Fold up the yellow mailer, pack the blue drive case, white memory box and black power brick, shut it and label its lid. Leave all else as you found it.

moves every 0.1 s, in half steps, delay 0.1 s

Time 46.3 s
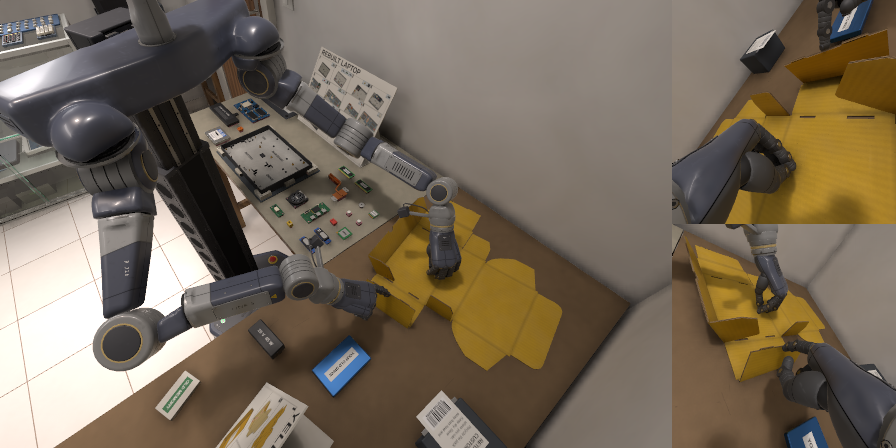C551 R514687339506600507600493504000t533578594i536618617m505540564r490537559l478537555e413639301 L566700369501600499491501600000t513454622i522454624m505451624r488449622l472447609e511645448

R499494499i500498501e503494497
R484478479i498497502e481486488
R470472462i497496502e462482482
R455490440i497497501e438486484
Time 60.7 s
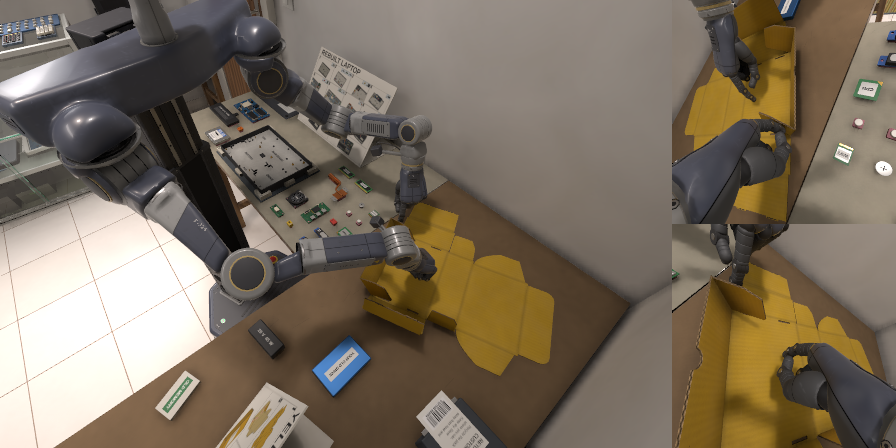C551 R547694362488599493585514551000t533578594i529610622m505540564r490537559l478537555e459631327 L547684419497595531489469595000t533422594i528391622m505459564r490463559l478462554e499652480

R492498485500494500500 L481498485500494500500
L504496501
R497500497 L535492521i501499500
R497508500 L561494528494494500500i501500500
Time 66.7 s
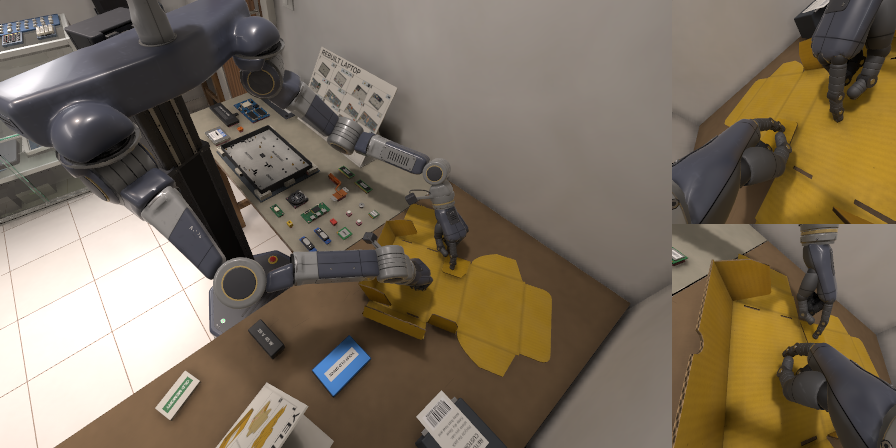C551 R546700359493600496583509555000t533578594i529610621m505540564r490537559l478537555e455635326 L577700389497600492452506588000t533422594i529390621m505459564r490463559l478462554e506651462

Ri497489503 L519442539i499503501
L524450560i500499500
L523472575i501498499
L517494586i501497499
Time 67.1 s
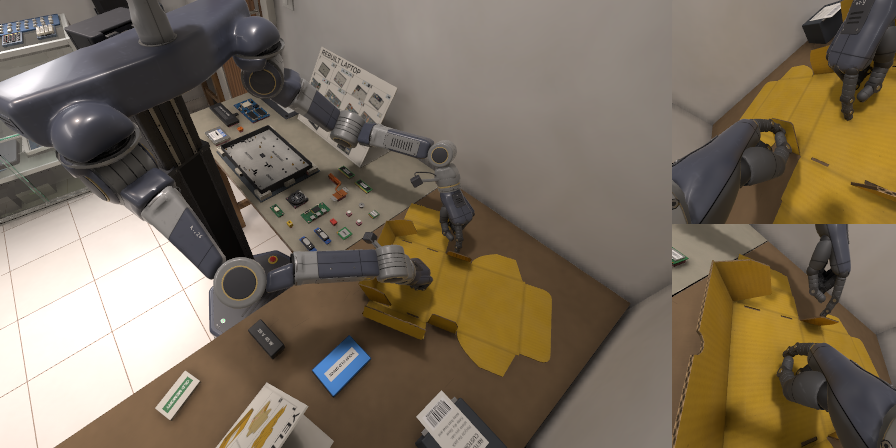C551 R546700359493600496583509555000t533578594i529610621m505540564r490537559l478537555e455635326 L581688399497600492452506588000t533422594i527392622m505459564r490463559l478462554e507648468

L505504589500498500500
L497506589500496500500e476508544
L484506588501496501500
L473508586501494501500
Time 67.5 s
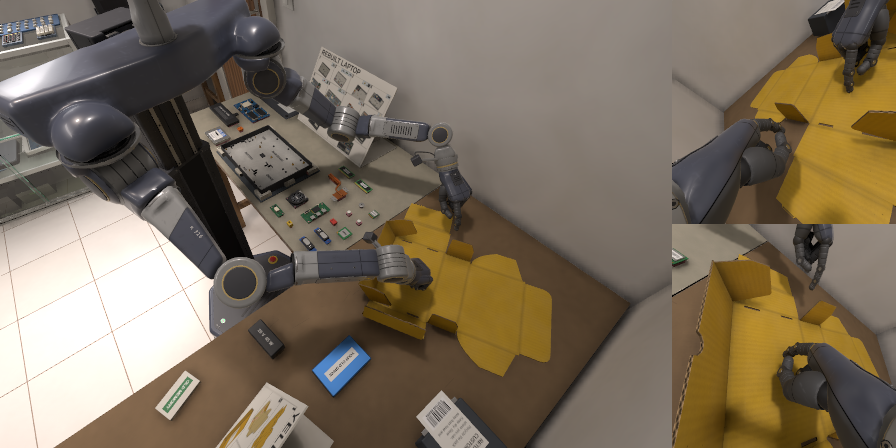C551 R546700359493600496583509555000t533578594i529610621m505540564r490537559l478537555e455635326 L582689416497600491451506587000t533422594i528390621m505459564r490463559l478462554e503650475

L470508583501492501500
L470508583500492503500
L470510583500492503500
Ri499489503 L472516578501492501500
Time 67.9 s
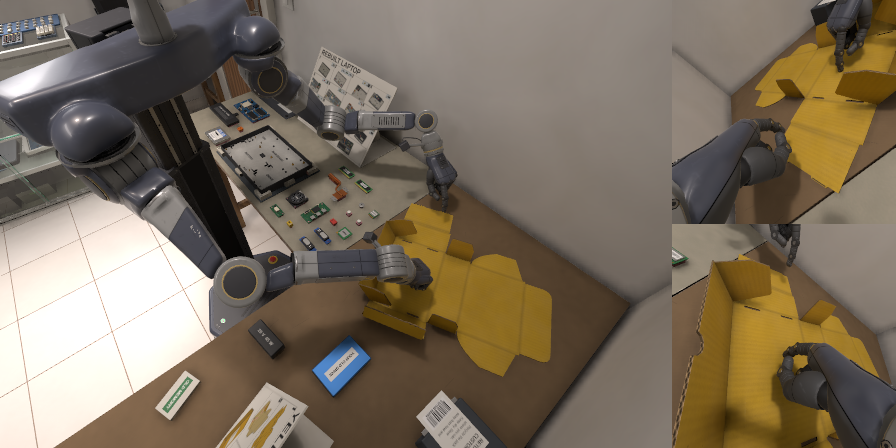C551 R546700359492600496583509555000t533578594i528610621m505540564r490537559l478537555e455635326 L575691438497600491445506584000t533422594i528390621m505459564r490463559l478462554e490656484

L481530553
L491542527
L498530509
hold
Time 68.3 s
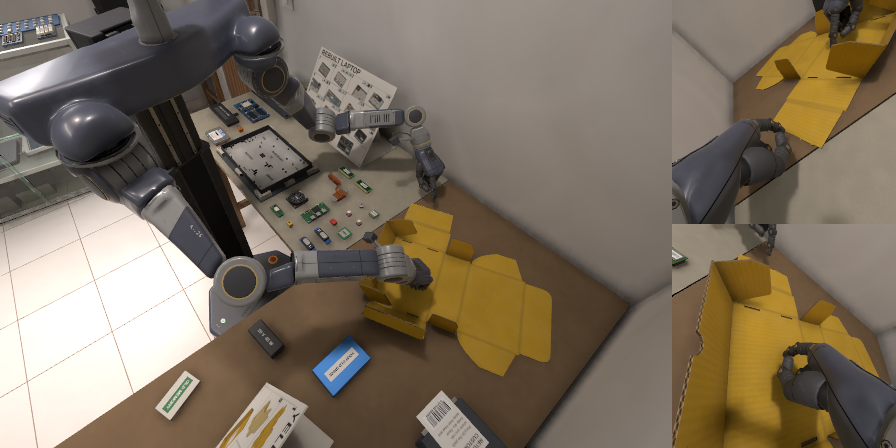C551 R546700359492600496583509555000t533578594i529610621m505540564r490537559l478537555e455635326 L571697448497600492443505582000t533422594i528390621m505459564r490463559l478462554e486659485

hold
hold
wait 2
L499498499
Ri498489504
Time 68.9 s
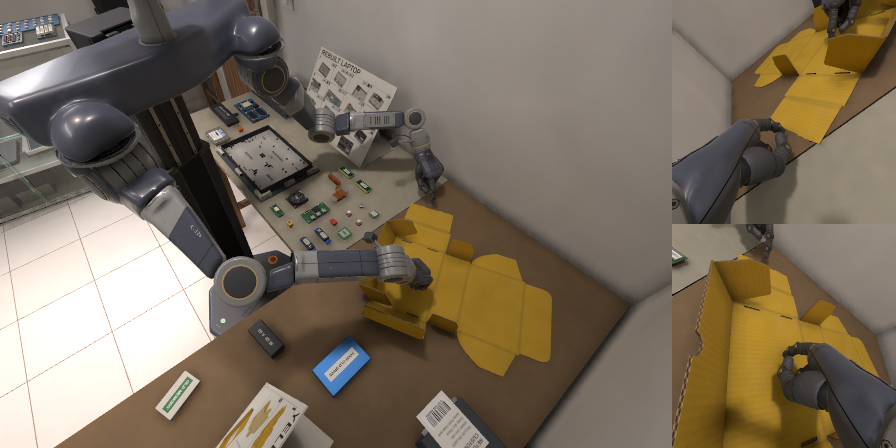C551 R546700359493600496583509555000t533578594i529610621m505540564r490537559l478537555e455635326 L572698448497600492443505582000t533422594i528390621m505459564r490463559l478462554e486659485

hold
hold
L500514497
L500526497
L499526499
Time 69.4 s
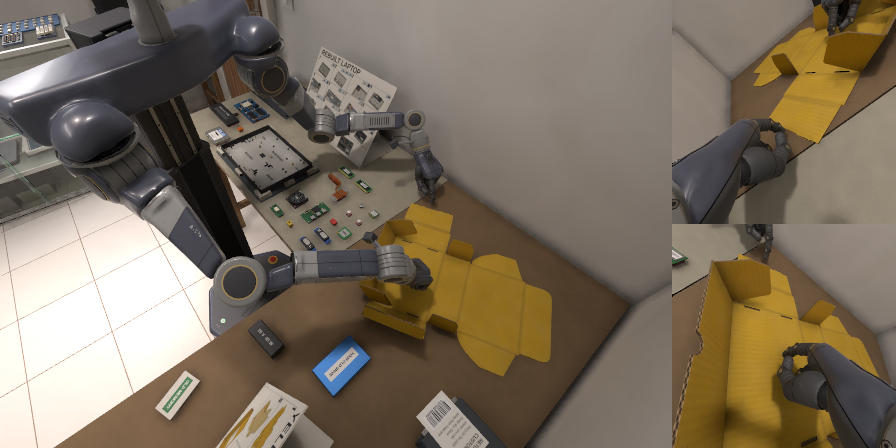C551 R546700359493600496583509555000t533578594i529610622m505540564r490537559l478537555e455635326 L571700448497600492443505582000t533422594i528390621m505459564r490463559l478462554e486659484

L500520500
L500512497
L498504493
Ri498489503 L494504489
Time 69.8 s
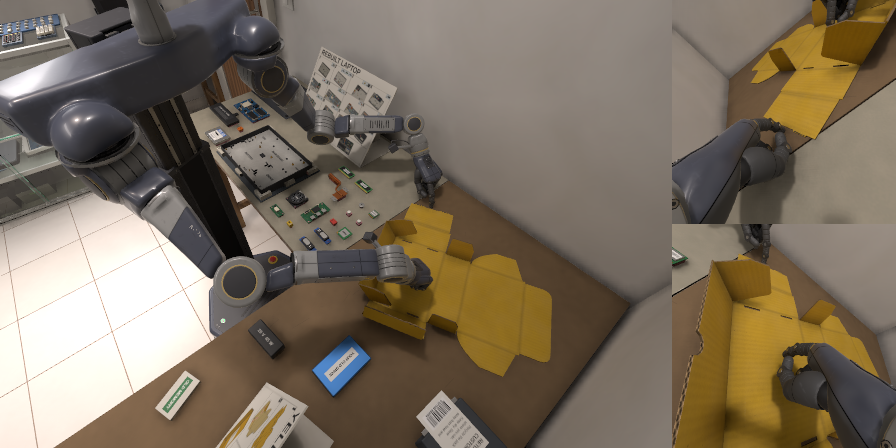C551 R546700359493600496583509555000t533578594i529610622m505540564r490537559l478537555e455635326 L572703448497600491443505582000t533422594i528390621m505459564r490463559l478462554e485660483

L492504485e497502503
L492504485i501500500
L492502485i503499500
L494496486
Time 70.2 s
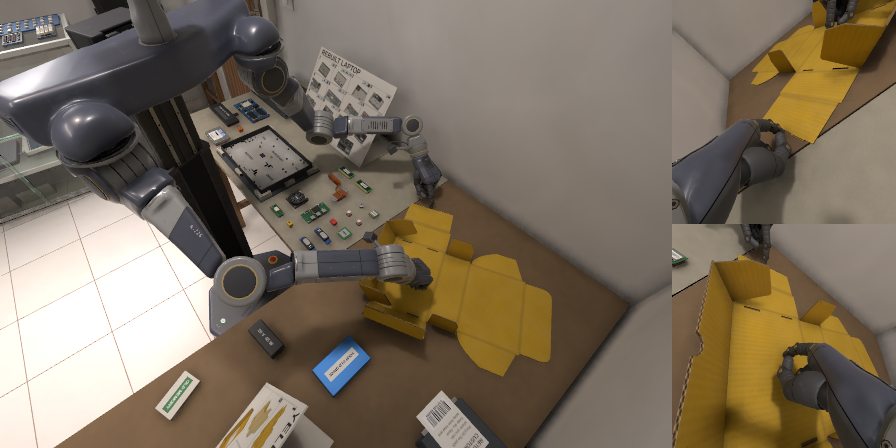C551 R546700359493600496583509555000t533578594i528609622m505540564r490537559l478537555e455635326 L571703446498600491442506581000t533422594i525393622m505459564r490463559l478462554e484660484

L494488486
L492480488i505496499
L492476488
Ri498491503 L491470483
